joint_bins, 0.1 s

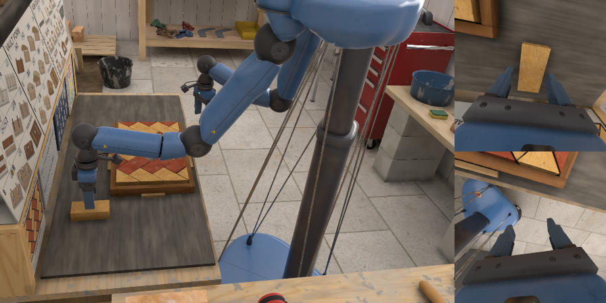R joints -10 3 110 0 -113 131, 439 -152 106, -1 0 -100, 85 -52 0, 66. L joints 31 26 73 0 -99 2, 516 480 78, 0 0 -100, -56 83 0, 66. Torso joints 716. Base. Camera -216 1310 971, 29 -79 -54, -91 -40 10

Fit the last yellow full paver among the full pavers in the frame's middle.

128 128 128 128 128 128 179 127 127 129 127 128 130 180 128 128 128 128
